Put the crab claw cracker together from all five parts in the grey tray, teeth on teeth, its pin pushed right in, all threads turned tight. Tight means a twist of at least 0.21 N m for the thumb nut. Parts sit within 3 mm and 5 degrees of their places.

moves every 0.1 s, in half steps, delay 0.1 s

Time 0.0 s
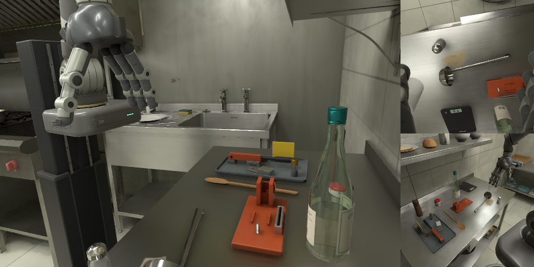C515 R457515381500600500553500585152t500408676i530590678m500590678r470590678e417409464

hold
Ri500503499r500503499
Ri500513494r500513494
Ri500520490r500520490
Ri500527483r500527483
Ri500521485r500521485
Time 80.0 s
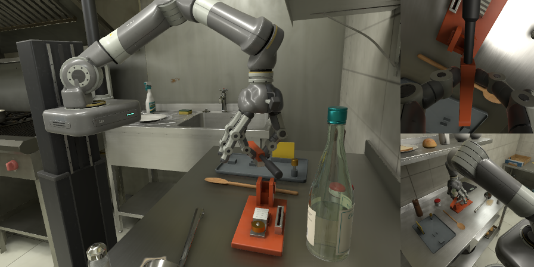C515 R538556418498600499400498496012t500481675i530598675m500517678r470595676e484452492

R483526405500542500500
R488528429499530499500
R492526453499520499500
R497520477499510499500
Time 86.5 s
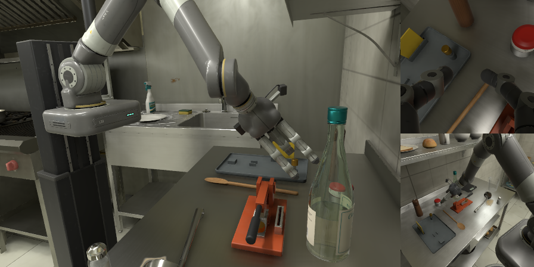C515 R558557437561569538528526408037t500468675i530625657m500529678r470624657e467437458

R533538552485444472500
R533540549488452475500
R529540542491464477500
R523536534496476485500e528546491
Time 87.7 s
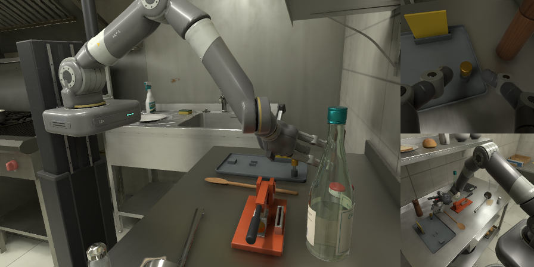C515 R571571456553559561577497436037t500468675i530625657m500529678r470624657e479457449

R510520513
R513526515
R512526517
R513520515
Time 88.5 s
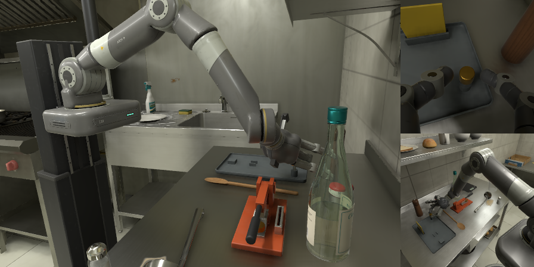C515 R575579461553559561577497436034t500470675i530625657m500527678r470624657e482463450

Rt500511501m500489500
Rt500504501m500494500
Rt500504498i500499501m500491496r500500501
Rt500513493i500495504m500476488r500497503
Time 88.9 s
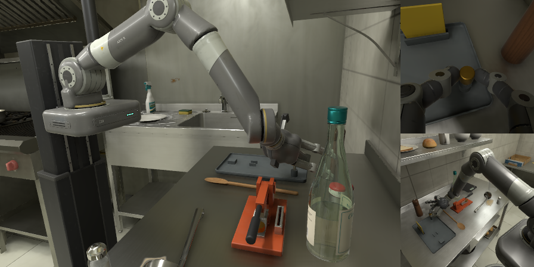C515 R575579461553559561577497436018t500478677i530625657m500519679r470624657e483463450

Rt500522489i500493506m500464480r500493506
Rt500525488i500493506m500464480r500490508
R500498500t500525488i500492506m500463479r500492506
R500492500i500492506r500496503
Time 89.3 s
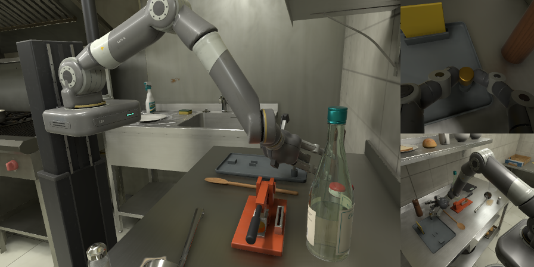C515 R575580461553559561577497436014t500479675i530618663m500516677r470612667e483463450

R500484500i500492506r500498501
R500472500i500492505
R500462500
R496456499503504503500
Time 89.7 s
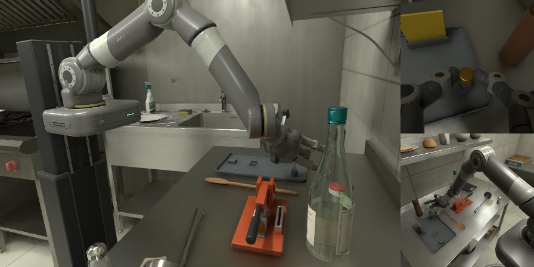C515 R575575461553559561577497436014t500479675i530607671m500516677r470604673e482461451

R493454496507508510500i500495503r500504497
R487458490513518518500i500494503
R479468488520528525500
R471476483527538532500
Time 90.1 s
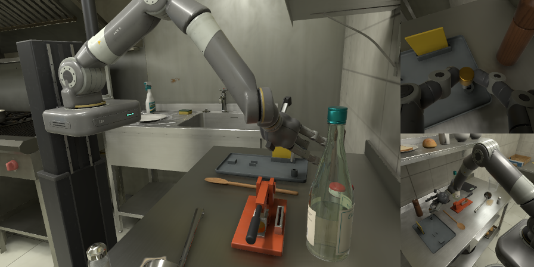C515 R573566460554560559569510428014t500479675i530601674m500516677r470602674e478453453

R469480481532544539500i500496502
R466484478535548542500e488472521
R466484478536550541500e488474521
R464488479537550539500
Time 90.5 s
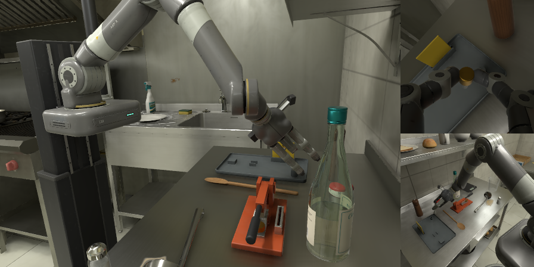C515 R565562455556562555532546417014t500479675i530597676m500516677r470601674e475446457

R463490478537550539500
R464494476536550538500
R466498478536552538500
R466502478537552536500
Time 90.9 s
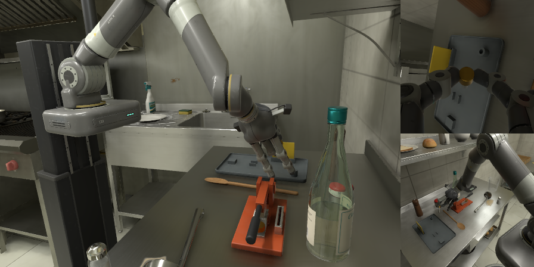C515 R557560450559564550482570431014t500479675i530596676m500517677r470601674e472441460

R464502479539552535500
R464504476540552533500
R466504478540552533500
R464506479540552533500
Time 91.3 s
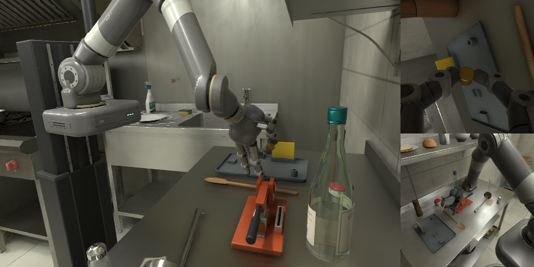C515 R549561445561565545441576471014t500479675i530596676m500517677r470601674e470439461

R464506479540554531500
R464508479540554531500e500496508
R464508476541554529500e502498507
R464508476541554529500
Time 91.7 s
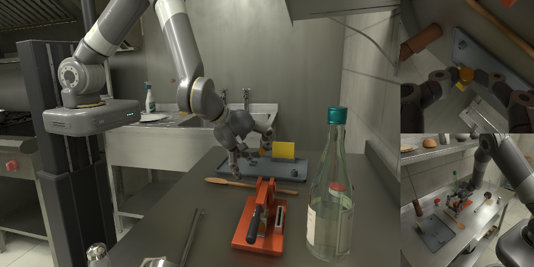C515 R542562440563566540423560523014t500479675i530596676m500516677r470601674e469437463

R464508476541554526500
R466510478541554526500
R464512479543554525500
R464514479544554523500
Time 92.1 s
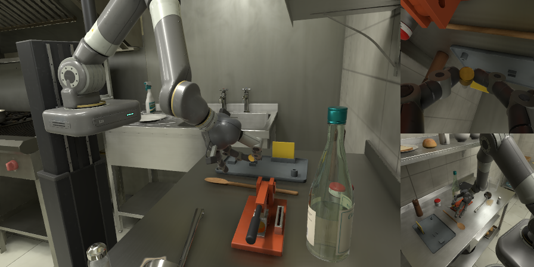C515 R534565435566567535434528570014t500479675i530596676m500516677r470601674e469437463

R463518478544554523500
R464522476543554522500
R466526478544554521500
R466528478544554521500
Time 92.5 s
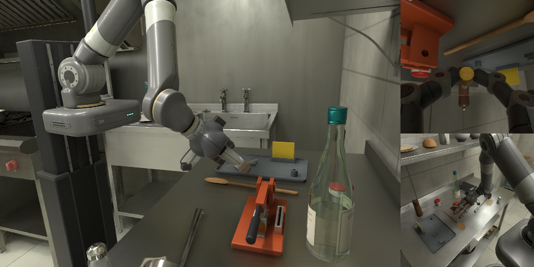C515 R526569430568567529469490594014t500479675i530596676m500516677r470601674e469438461

R466528478546554519500
R471524478541550515500
R480522478537544514500e513520490
R493518482528534511500
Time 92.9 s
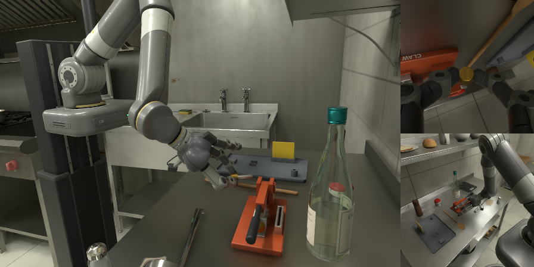C515 R519575424570567525510457590014t500479675i530596676m500516677r470601674e471442456

R503512486518522507500
R507506490509512503500
R508502494501504501500
R507498498
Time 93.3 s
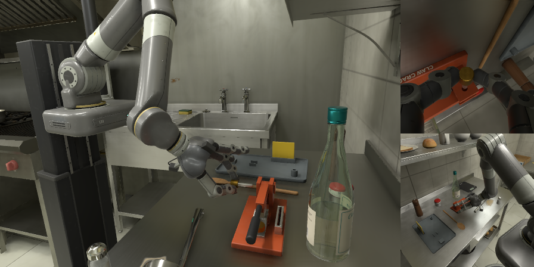C515 R519578422570568522526446580014t500479675i530596676m500516677r470601674e473445455

R503498500500500500500
hold
hold
hold
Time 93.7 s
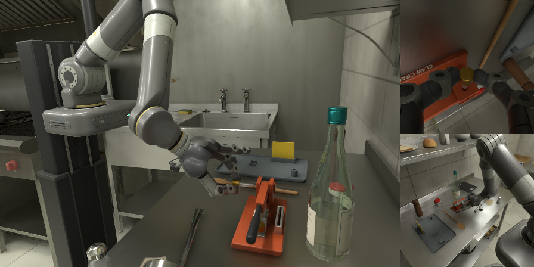C515 R520577421570568522526446580014t500479675i530596676m500516677r470601674e473445456

R504498499
R507498498
R507500498500500503500
R508500497
R510500496500500500500
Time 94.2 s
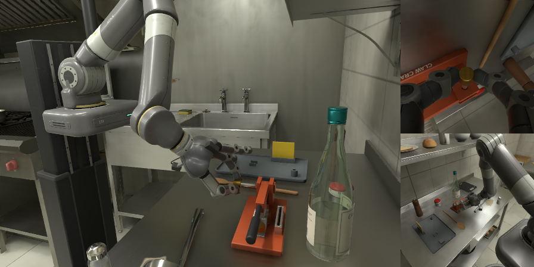C515 R521577421569568522526447580014t500479675i530596676m500516677r470601674e474445456

R510500496
R510498496
R510498498
R510500498
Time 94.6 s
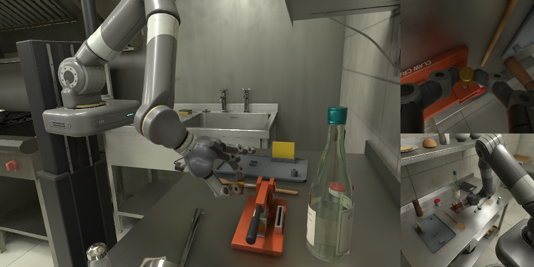C515 R524577420569568523526447580014t500479675i530596676m500516677r470601674e474446457

R510500496
R510500496
R510500496
R510500496
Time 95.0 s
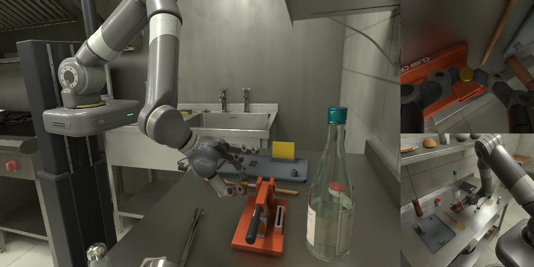C515 R526577419569568523526447580014t500479675i530596676m500516677r470601674e475447457

R510500496
R508500497
R511498497
R511498497
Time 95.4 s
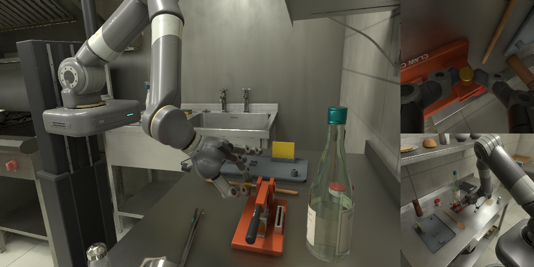C515 R528578419569568523526447580014t500479675i530596676m500516677r470601674e476447457

R510500496
R510500496
R510498496
R511498497
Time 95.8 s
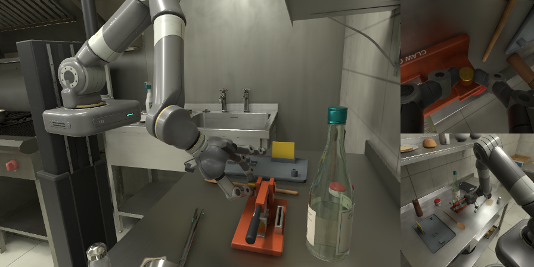C515 R531578418569568523526447580014t500479675i530596676m500516677r470601674e476448457

R511498497
R513498496
R500500500
hold
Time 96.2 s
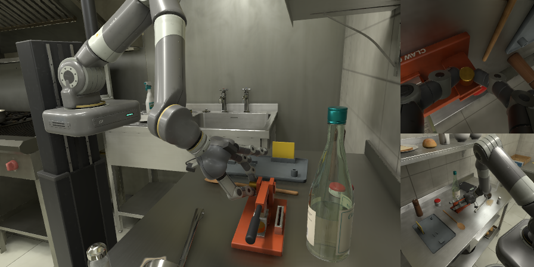C515 R531578417569569523527447580014t500479675i530596676m500517677r470601674e476448457

hold
hold
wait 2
R504498499t500514495m500478491r500504498
Rt500501500m500498500r500501500
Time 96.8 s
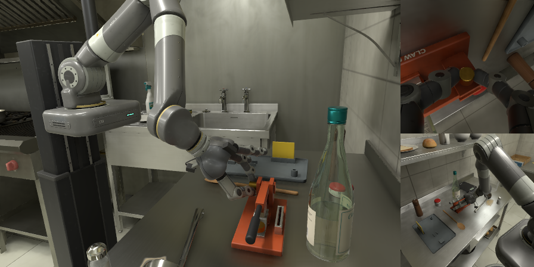C515 R531578418569568522527447580014t500479675i530596676m500517677r470601674e476448457

R507498498t500499500m500501500
Rt500497500m500502500
R506500497t500496500m500502499
Rt500492500i500507497m500507499r500507496
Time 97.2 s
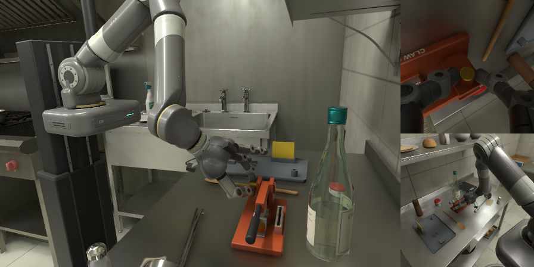C515 R531577418569569523527447580018t500478675i530596676m500520678r470601675e476448457

Rt500490501i500517490m500508499r500513492
Rt500488502i500521487m500506500r500517488
Rt500488502i500518487r500511492
Rt500490502i500511491r500512490
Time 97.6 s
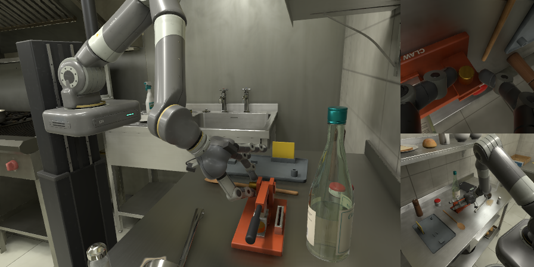C515 R531577418569569523527447580031t500473674i530611668m500527677r470611668e476448457

Rt500501501r500509492
Rt500506499i500506495m500493499r500506495
Rt500514496i500503498m500482494r500497503
R497500500t500520493i500498501m500472489r500492506
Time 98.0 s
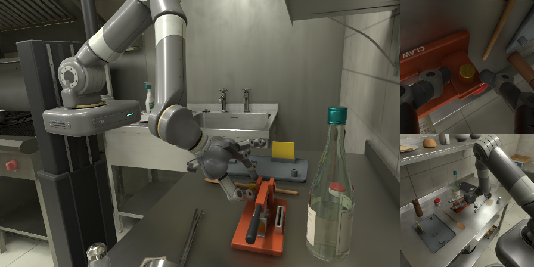C515 R532577417570568522526447580036t500467676i530618662m500526677r470623658e476449457

Rt500514496i500492506m500480493
Rt500508499i500492506m500487496r500492506
Rt500503500i500492506m500492498r500492505
Rt500498501i500492505m500498499r500492505
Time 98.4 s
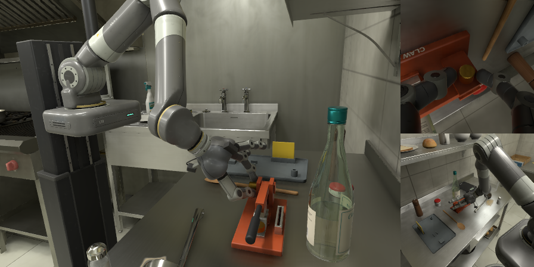C515 R532577417569568522527447581025t500474674i530614666m500523677r470614665e476448457

R494500503i500496503m500499499r500496502
R483500506i500506496m500501500r500507496
R476498507t500499501i500513490m500503501r500513491
R475498509i500515488m500504501r500514489
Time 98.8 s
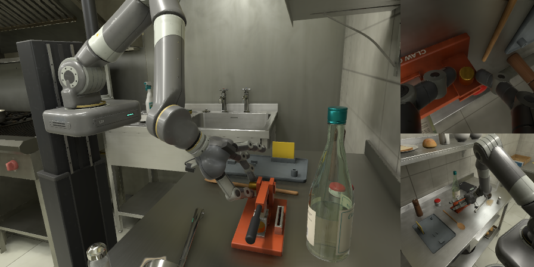C515 R529577418569568522527447580027t500472675i530612667m500523677r470613667e475447457

R479500507t500504501m500496501r500510492
R486502506m500496500
R493502502t500505500m500495500
R497500500t500506500m500495500
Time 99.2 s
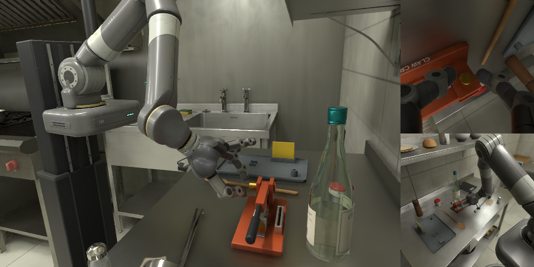C515 R525577420570568522526447580023t500475676i530624657m500521678r470625657e474446456

Rt500506500m500495500
Rt500505500m500495500
Rt500506500m500495500
Rt500505500m500495500
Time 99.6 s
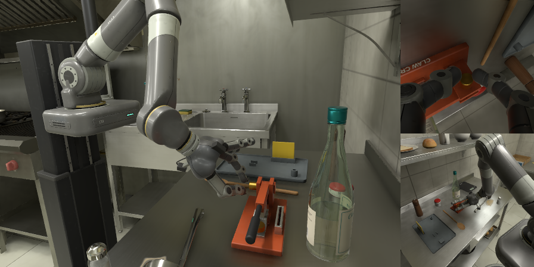C515 R525577420570568522526447580012t500481676i530625657m500516678r470625657e474446456

Rt500505500m500495500
Rt500505500m500495500
Rt500505500m500495500
R501500499t500501499m500498499
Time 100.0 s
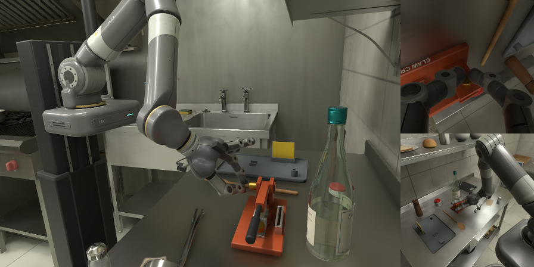C515 R525577420569568522526447580000t500487676i530625657m500510678r470625657e474446456

Rt500508497i500498501m500488495r500498502
Rt500517492i500495504m500475487r500495504
Rt500520490i500493506m500471484r500491508
Rt500512494i500492506m500481490
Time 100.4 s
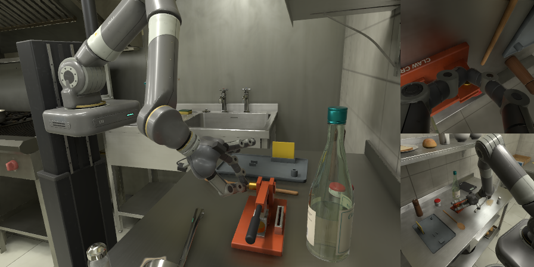C515 R525577419569568522526447580000t500489675i530622659m500507677r470623659e474446456

Rt500506497i500492506m500490495r500492506
R504500499t500500499i500492506m500498499r500492506
R507500498t500500499i500492505m500499499r500493505
R508500497i500492505r500497502
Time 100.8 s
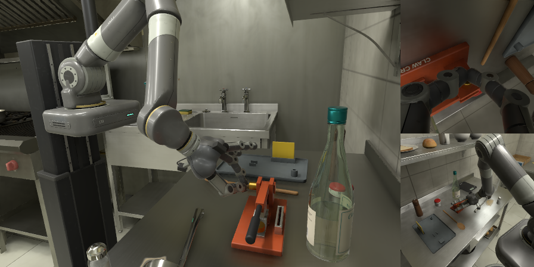C515 R526577419570568522526447580000t500489675i530613666m500508678r470613667e475446456

R508500497t500501499i500496502r500502498
R507500498i500501500
R508498497i500503498r500501499
R511500497r500498501
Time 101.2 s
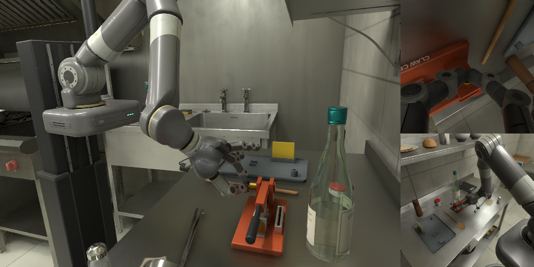C515 R527577419569568523526447580000t500488675i530607670m500508677r470611668e475447456

R500500500i500502499r500498501
Ri500502499r500499500
hold
hold
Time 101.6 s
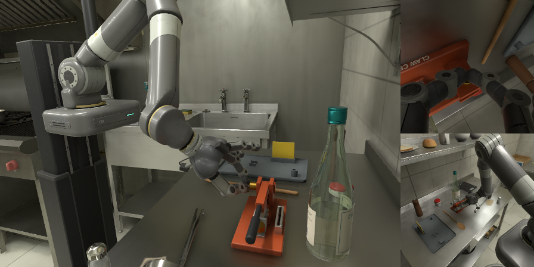C515 R527578419569568523526447580000t500488675i530610668m500508677r470609668e475447456

Rr500501500
hold
hold
R499496501
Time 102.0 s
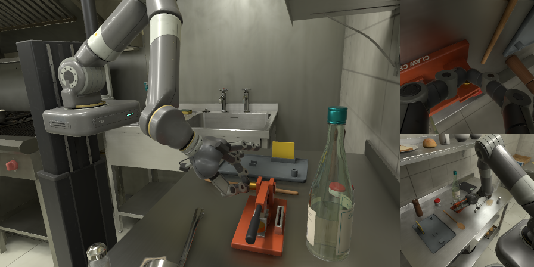C515 R527577419569568522526447580000t500488675i530610668m500508677r470611668e475447456

R496492504499498499500
R493484510490490499500t500495501i500502498m500505501r500502498
R496476518482482499500t500474503i500508494m500527503r500508494
R506468528469472498500t500462502i500513490m500544502r500513490
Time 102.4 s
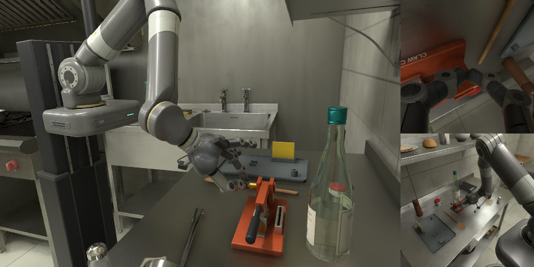C515 R526575421569569522522451584002t500485675i530611667m500511678r470611667e474445457

R513464535458460495500t500460500i500512491m500544499r500512491
R523462539449450495500t500470498m500528498
R529462542445446497500
R530462543446442498500
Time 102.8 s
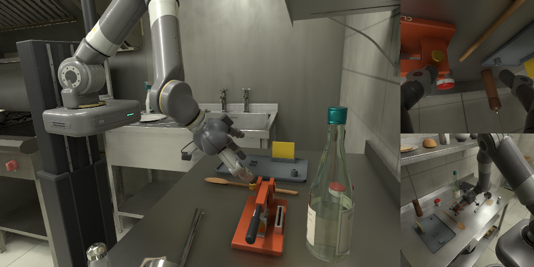C515 R530567428564574520489483598089t500444677i530625657m500557679r470625657e469436467

R529462545446440498500m500501500
R530464543448440496500t500499500
R530468543450438499500
R532472545452438501500
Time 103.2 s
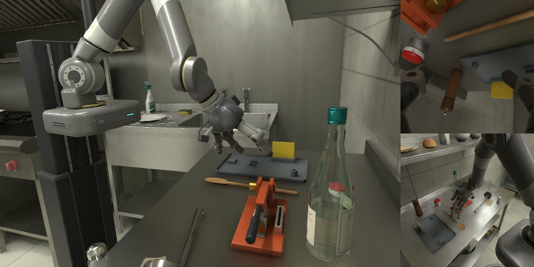C515 R536559438557580516446523581096t500439676i530625657m500559678r470625657e463428479

R532476545453436499500
R530482543455436501500e489492537
R530482543455434501500e493496535
R532484545458434501500
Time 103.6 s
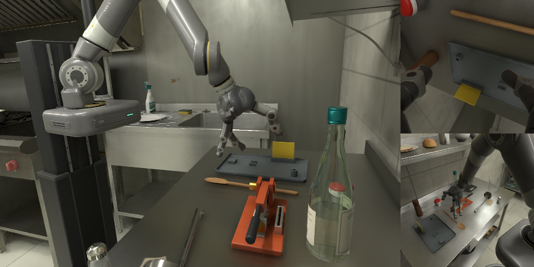C515 R543554448550586513416544531097t500439676i530625657m500559678r470625657e459425487

R530484543459434502500
R530486543460432503500
R532490545462430505500
R532496545462430505500
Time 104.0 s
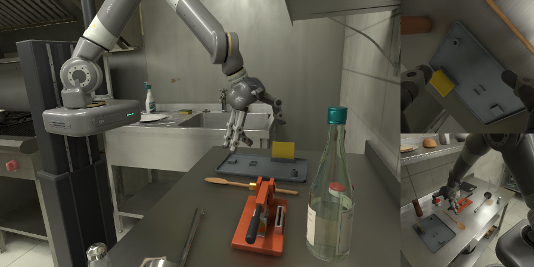C515 R550551458542590509415543469097t500439676i530625657m500559678r470625657e458424493

R530498543463430506500
R530498543466430506500
R530500543468428508500
R529504545469428509500
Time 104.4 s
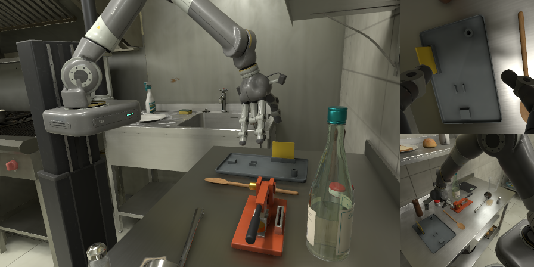C515 R557550468534594504446523419097t500439676i530625657m500559678r470625657e460427499

R530504543470428507500
R529506545473426510500
R530510543475426512500
R532516545475426512500
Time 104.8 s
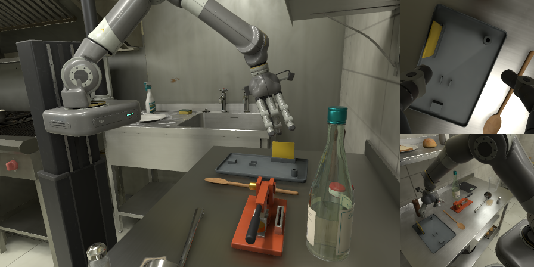C515 R564552479524597499508497400097t500439676i530625657m500559678r470625657e466433503

R532520545478424512500
R530522543480424514500
R530522541480424514500e534542511
R529524542483428514500
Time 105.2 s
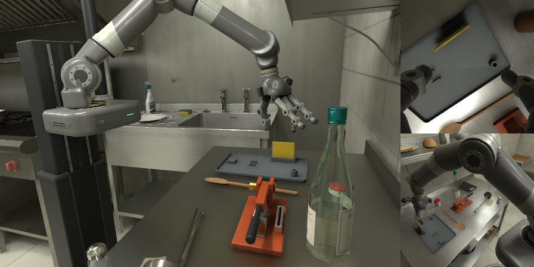C515 R570556487517598495557486419097t500439676i530625657m500559678r470625657e472439504

R526528542486434514500
R522530529490446510500
R514530520493462507500
R509524511496478504500
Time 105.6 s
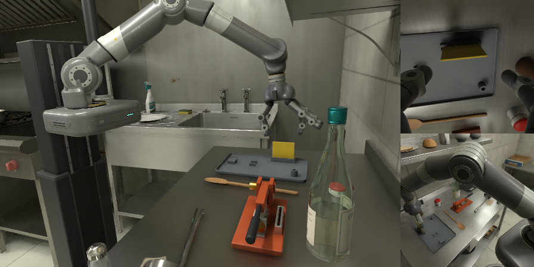C515 R576563495510599491589487456097t500439676i530625657m500559678r470625657e479449505

R503518506
R501510501
R500504500500500500500
hold
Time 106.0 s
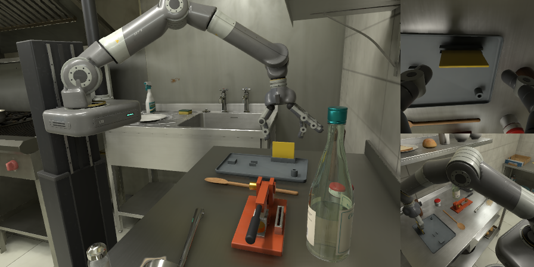C515 R576566496509599490592488462097t500439676i530625657m500559678r470625657e482453506

hold
R497504500
R497512500
R499520501
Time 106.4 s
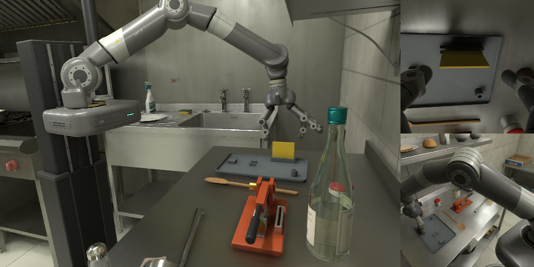C515 R576567496509599490592488462097t500439676i530625657m500559678r470625657e482453506

R501526501
R500528500
R499524501
R499518501
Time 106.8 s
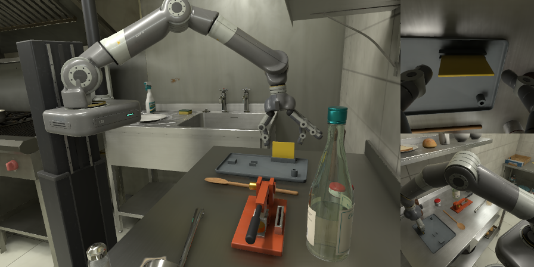C515 R576573496509599490592488462097t500439676i530625657m500559678r470625657e483456506

R500510500t500504500m500496500
R499506499t500512500m500489500
Rm500489500
Rm500488500
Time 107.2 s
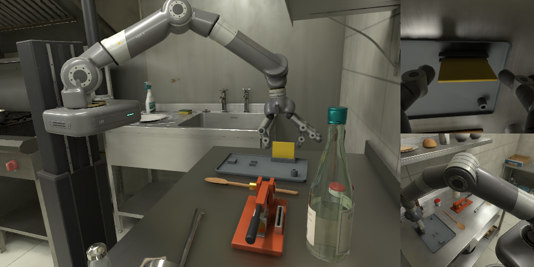C515 R576575496509599490592488462084t500445676i530625657m500552678r470625657e484457506

R500500500m500495500
Rt500504500m500492499r500499501
Rt500516498i500496503m500476495r500496503
Rt500527495i500493506m500460489r500493506
Rt500530494i500493506m500458488r500493506
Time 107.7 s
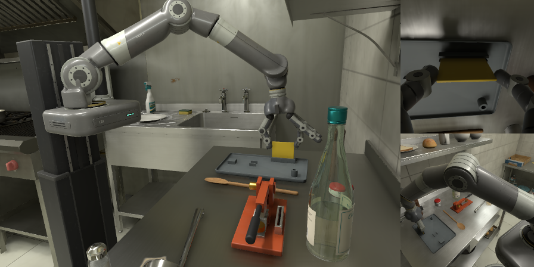C515 R576575496509599490592488462074t500449676i530622659m500547678r470622660e484457506

R501498499t500532493i500492506m500456487r500492506
R501492499i500492506r500492506
R500484500i500492506r500492506
R499472499i500492505r500492505
